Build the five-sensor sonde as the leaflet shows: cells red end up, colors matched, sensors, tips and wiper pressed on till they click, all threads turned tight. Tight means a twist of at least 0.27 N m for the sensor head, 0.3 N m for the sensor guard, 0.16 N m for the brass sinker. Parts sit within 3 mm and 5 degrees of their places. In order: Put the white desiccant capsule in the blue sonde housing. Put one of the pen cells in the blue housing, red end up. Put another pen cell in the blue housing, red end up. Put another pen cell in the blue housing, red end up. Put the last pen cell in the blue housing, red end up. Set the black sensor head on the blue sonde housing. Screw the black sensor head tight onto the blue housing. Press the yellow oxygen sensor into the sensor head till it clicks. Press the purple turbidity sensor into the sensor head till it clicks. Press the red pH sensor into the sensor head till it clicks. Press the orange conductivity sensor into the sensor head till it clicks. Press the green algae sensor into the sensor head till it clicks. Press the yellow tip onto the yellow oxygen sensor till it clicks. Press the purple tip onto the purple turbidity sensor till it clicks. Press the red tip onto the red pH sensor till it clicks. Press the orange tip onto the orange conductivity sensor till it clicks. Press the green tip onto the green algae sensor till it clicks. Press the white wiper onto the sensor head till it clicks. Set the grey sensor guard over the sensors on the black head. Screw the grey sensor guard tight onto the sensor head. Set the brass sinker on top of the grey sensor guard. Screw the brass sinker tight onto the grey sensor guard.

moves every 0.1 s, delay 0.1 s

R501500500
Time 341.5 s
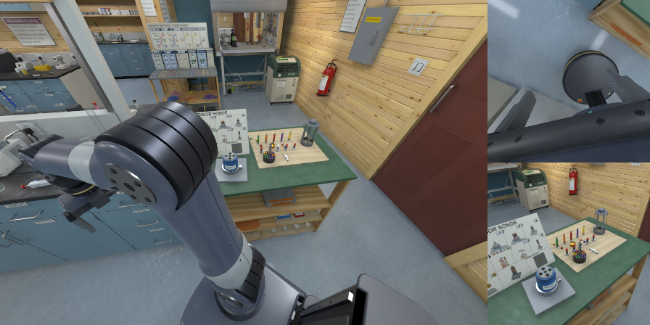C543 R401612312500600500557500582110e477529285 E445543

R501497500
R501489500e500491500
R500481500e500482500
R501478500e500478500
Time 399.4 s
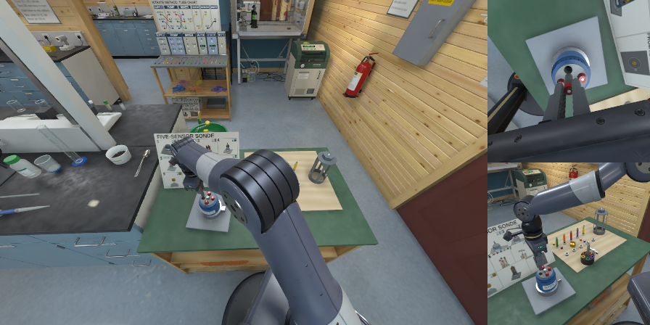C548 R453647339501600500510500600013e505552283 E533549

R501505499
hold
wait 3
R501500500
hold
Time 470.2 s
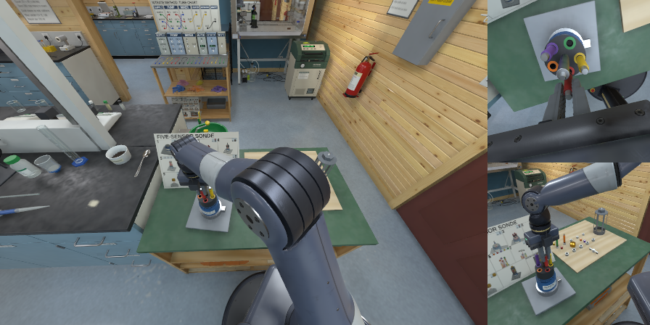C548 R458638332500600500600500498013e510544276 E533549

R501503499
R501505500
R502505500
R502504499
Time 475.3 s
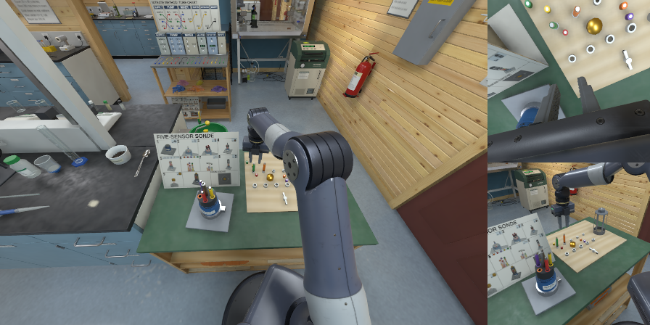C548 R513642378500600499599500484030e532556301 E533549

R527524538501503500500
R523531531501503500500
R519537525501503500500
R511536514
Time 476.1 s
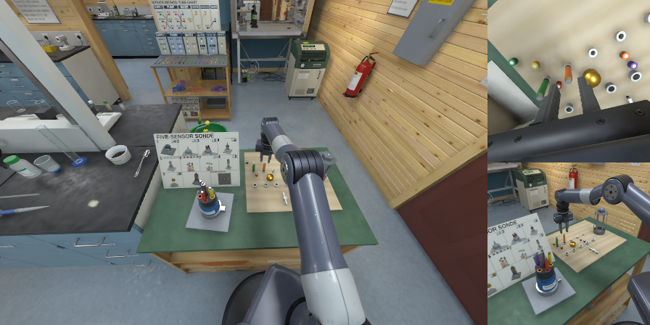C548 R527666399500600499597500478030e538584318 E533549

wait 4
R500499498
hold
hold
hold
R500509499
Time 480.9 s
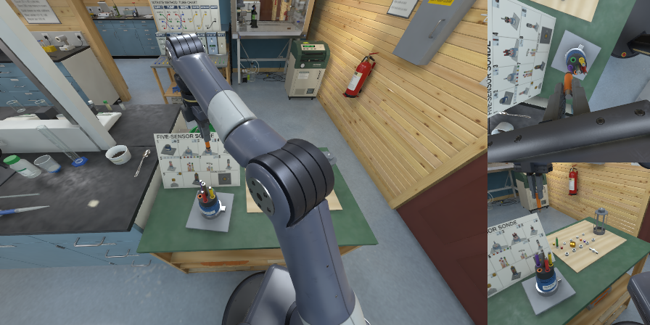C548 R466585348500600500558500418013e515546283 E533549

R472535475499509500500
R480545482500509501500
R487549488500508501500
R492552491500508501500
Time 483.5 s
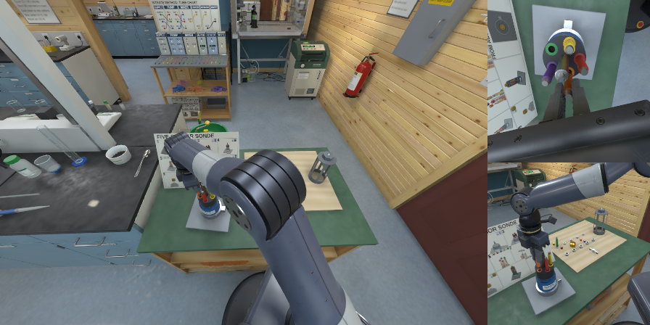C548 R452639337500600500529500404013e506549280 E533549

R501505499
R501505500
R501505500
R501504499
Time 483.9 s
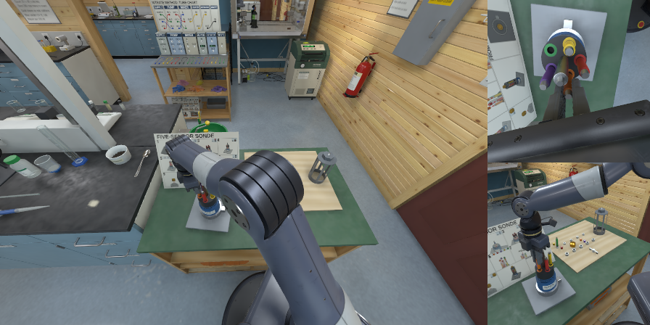C548 R452642337500600500529500404013e505550280 E533549

R501503499
R501505499
R501506499
R501508499
R501509499
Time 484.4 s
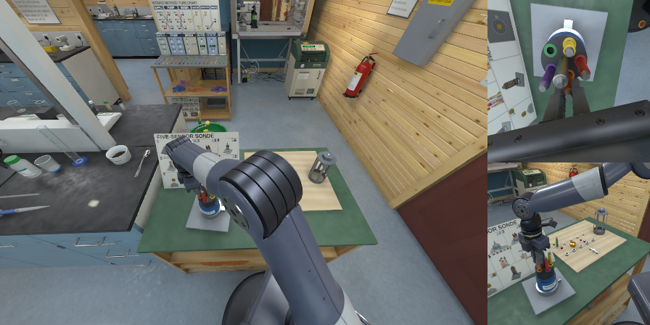C548 R451642337500600500529501404013e505550281 E533549

R501510499
R501511500
R501499500
hold
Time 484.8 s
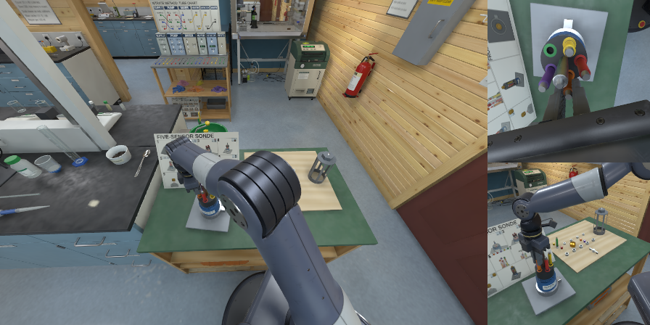C548 R451643337500600500529500404013e505551281 E533549

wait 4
R501498500
R501497500
R501496500
hold
hold
R501497500500500500510
R501498500
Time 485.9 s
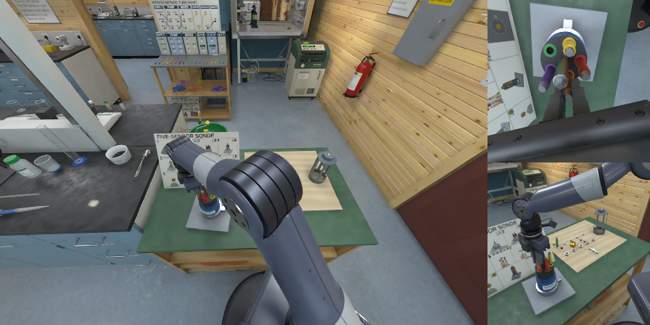C548 R452643336500600500529500404013e505550280 E533549

R502500499
hold
hold
hold
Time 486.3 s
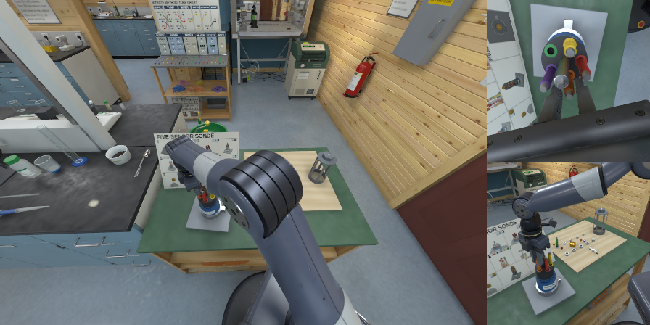C548 R452642337500600500529500404023e505550280 E533549

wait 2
R500488499
R500476499
R502469499500499500500
R506469500500497500507
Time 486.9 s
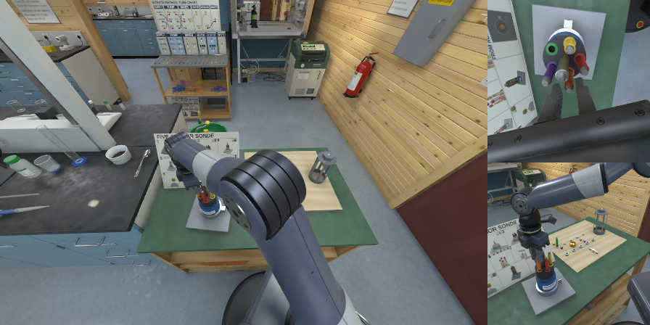C548 R452637337500600500529500404023e506549279 E533549

R521475503500492500500
R537485506500487500500
R547498508500485500500
R551507509500484499500
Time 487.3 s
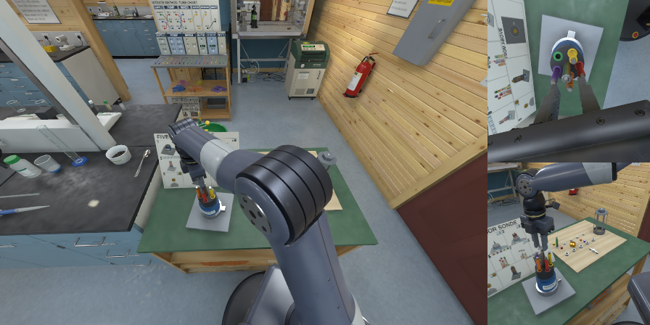C548 R460627338499600500540500408030e513543277 E533549

R551513509500484499500
R551515508500483500500
R551516507500483500500
R550517508500484500500
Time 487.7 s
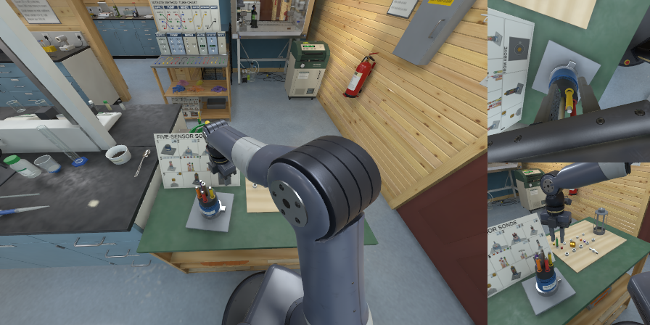C548 R482632342500600500562500421030e523539276 E533549

R549518509500484499500
R549518511500484499500
R547518517500484500500
R542519524500484500500
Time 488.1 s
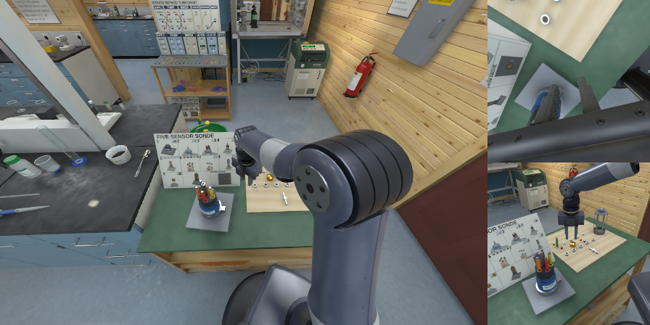C548 R504640347500600500579500439030e531539279 E533549

R533520533500483500500
R522519540500483499500
R511517546500484499500
R502515549501484500500
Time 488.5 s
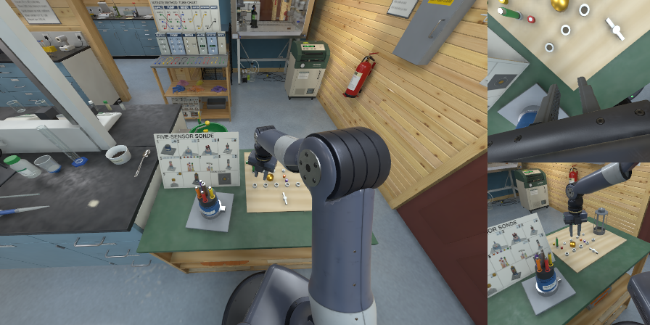C548 R518649361500600499592500461030e535547292 E533549

R494513550501484500500
R489512549501484500500
R488513548501484500500
R489517545500485500500
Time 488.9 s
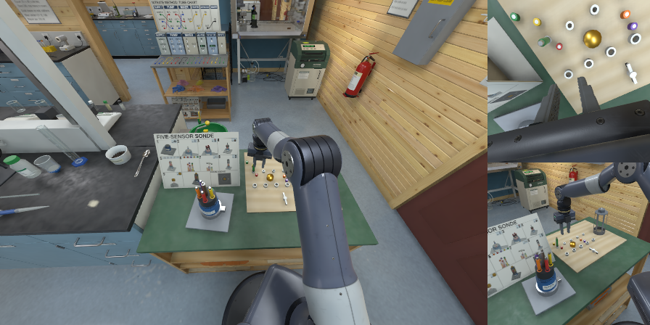C548 R516655383500600499599500485030e533564307 E533549

R492521531500489500500
R495524516501492500500
R498514506
R499505501
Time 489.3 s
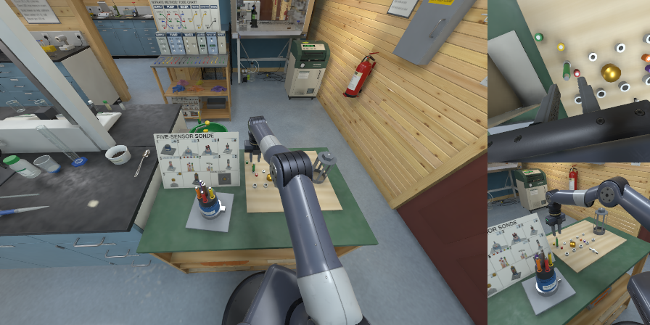C548 R513664398500600499600500503030e531586318 E533549

hold
hold
hold
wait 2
R500498498
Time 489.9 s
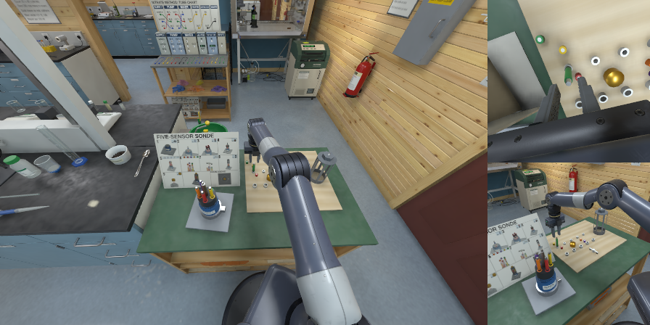C548 R512666398500600500600500503030e530587318 E533549

hold
hold
hold
R500509498
R500520498
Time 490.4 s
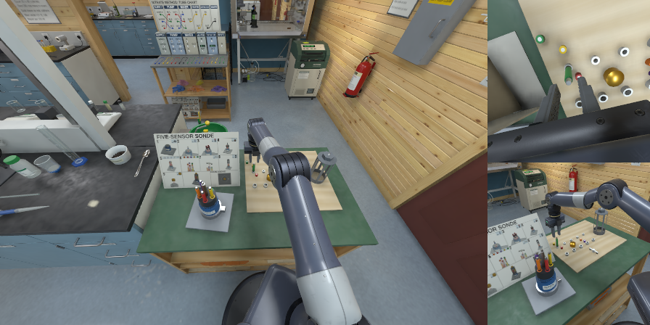C548 R512666398500600500600500503030e530587318 E533549

R500523498
R500520498
R500511499
R500503499
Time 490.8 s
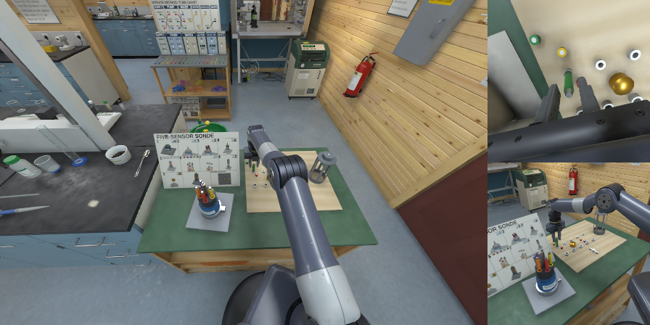C548 R512676398500600500600500503030e530591319 E533549

hold
R500499499500500500470
hold
hold
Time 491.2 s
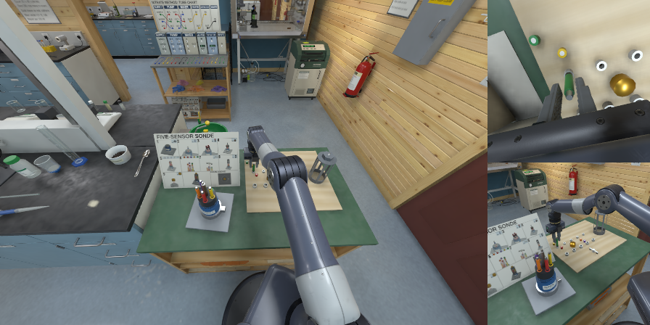C548 R512676398500600500600500503019e530591320 E533549

hold
hold
hold
R501487497
R503475493500502500500
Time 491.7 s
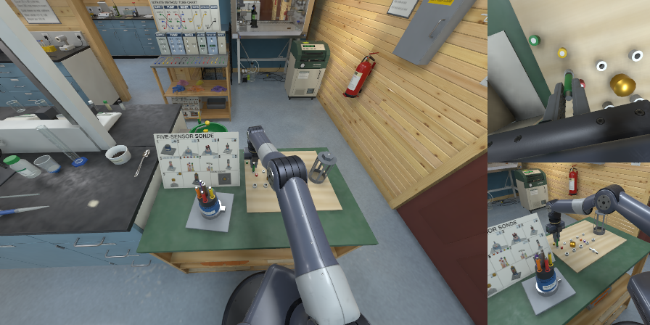C548 R512676398500600500600500503013e530592320 E533549

R508472478500505500500
R513477463500507500500
R516480454500509500500
R517484451500509500500
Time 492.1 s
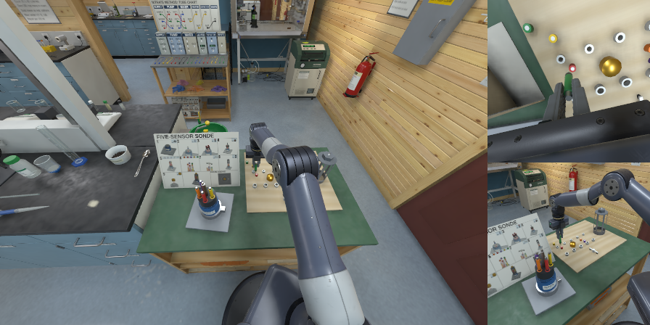C548 R515666390500600500600500497013e532574313 E533549

R514485450500509500500
R509483449499509500500
R499480450499510500500
R487478455499510500500
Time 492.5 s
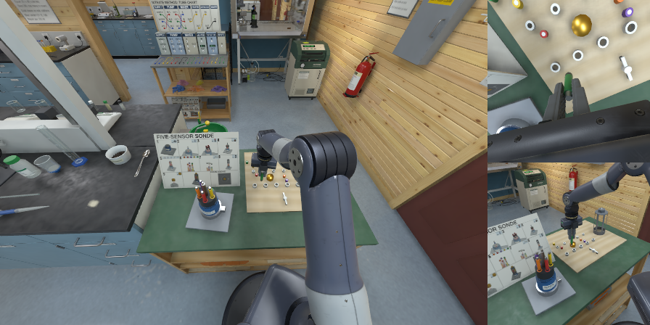C548 R521659368500600501598500483013e535553299 E533549

R473477463499509500500
R462477472500509500500
R455477481500509500500
R452478488499509500500
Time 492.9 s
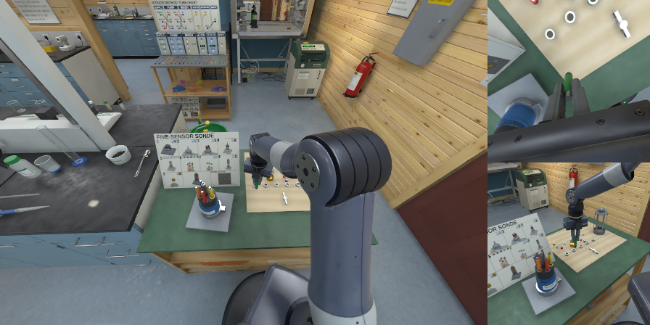C548 R511650352500600501595500468013e532543286 E533549

R452480492499509500500
R450480493500510501500
R451480493500510501500
R450480493500509501500
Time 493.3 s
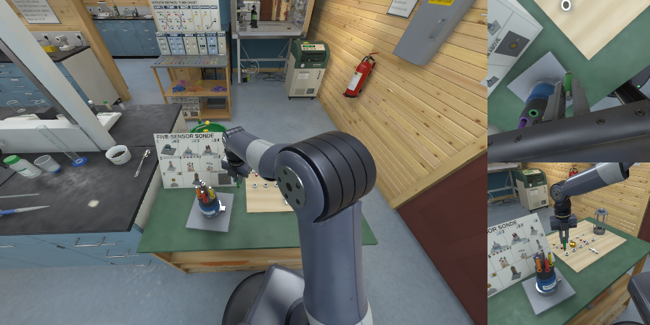C548 R489641348500600500589500455013e524542282 E533549

R451483493500509500500
R454488493500509500500
R466502495500507501500
R482514497501504501500
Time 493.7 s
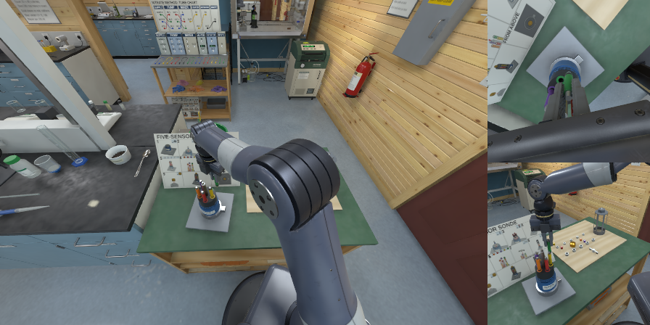C548 R467634345501600500582499442013e514546281 E533549

R493512499
hold
hold
R501499499
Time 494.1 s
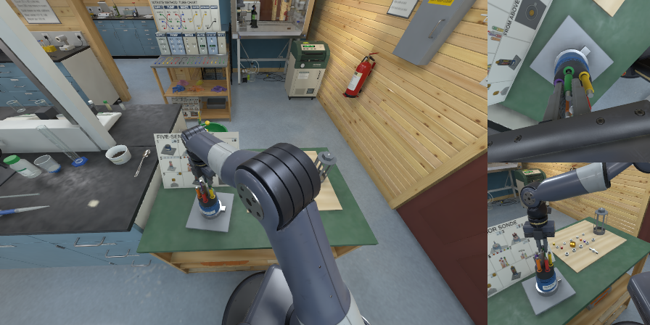C548 R462638344500600500580500440013e511548282 E533549

hold
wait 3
R501500500
hold
hold
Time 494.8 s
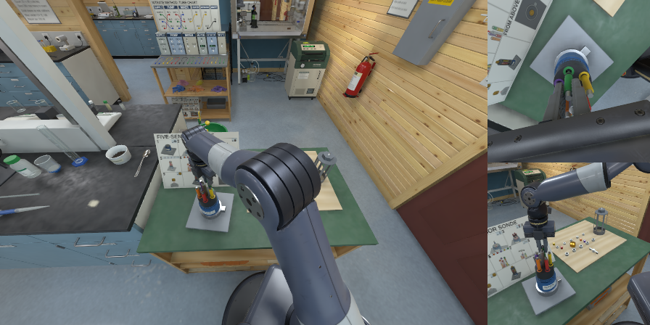C548 R462638344500600500580500440013e511548282 E533549

R501499500
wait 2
R501500499
R501503499
R501505499
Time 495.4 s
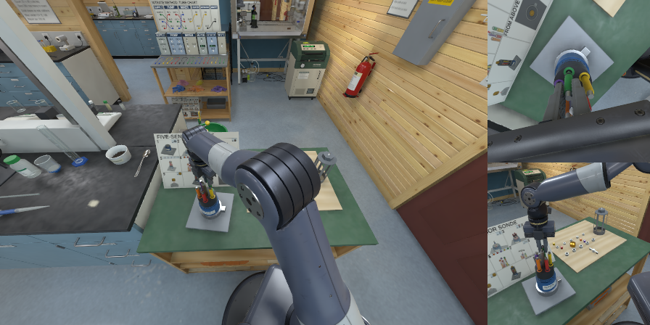C548 R462638344500600500580500440013e511548282 E533549

R501505499
R501504499
R501505499
R501505499
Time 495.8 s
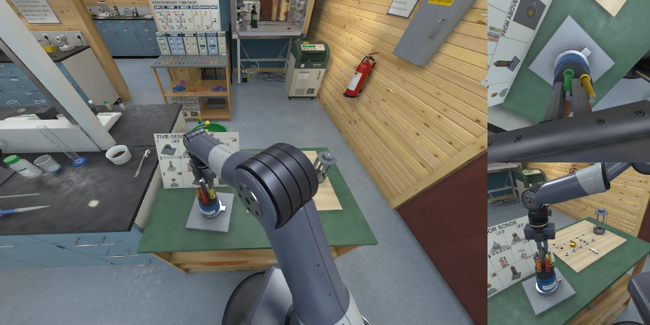C548 R463641344500600500580500440013e511549283 E533549

R501505499
R501504499
R501504499
R501504499
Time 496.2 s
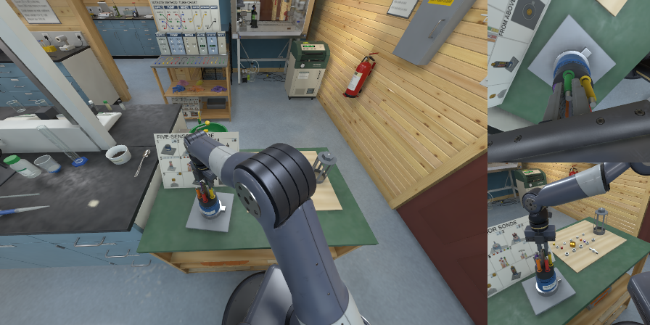C548 R462643344500600500580500440013e510549284 E533549

R501506499
R501507499
R501509499
R501510499
R501511499
R501512499
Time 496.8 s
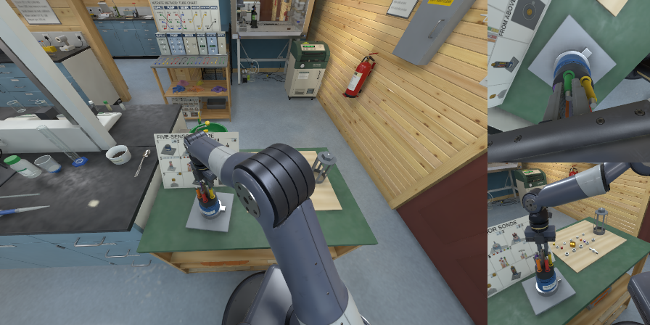C548 R462643345500600501580501440013e510550284 E533549

R501499500
hold
hold
hold
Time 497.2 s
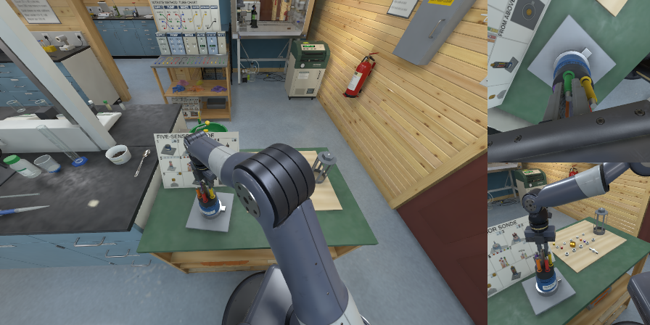C548 R463643344500600500580500440013e510550284 E533549

hold
hold
R501497499
R501496499
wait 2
R501497499499500500510
R501498499
R501499499500500500500
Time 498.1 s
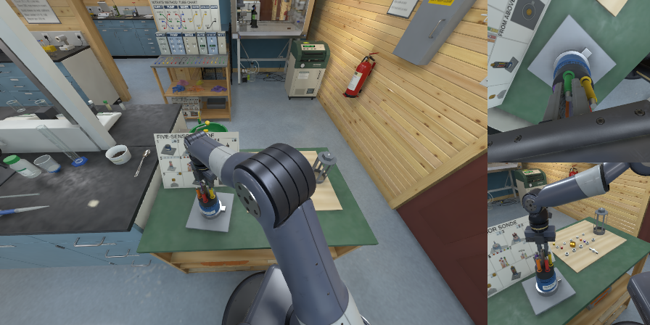C548 R463643344500600500580500440014e510549283 E533549

hold
hold
hold
hold
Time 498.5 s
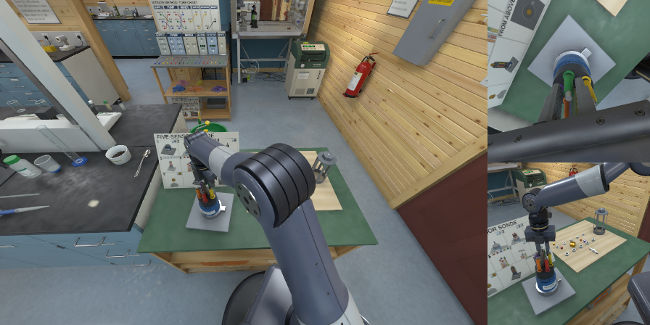C548 R463643344500600500580500440023e510549284 E533549

hold
R501488499
R501476499
R502470500500499500500
R507472502501497500509
R523486505502491499500
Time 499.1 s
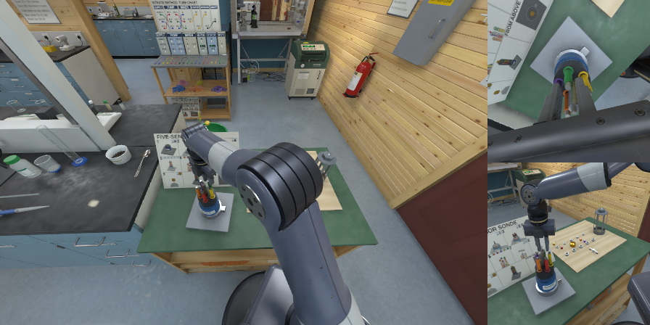C548 R463635344500600500580500440023e512547282 E533549

R539502508502486498500
R546514511502484498500
R547519512503484498500
R548522511504483498500
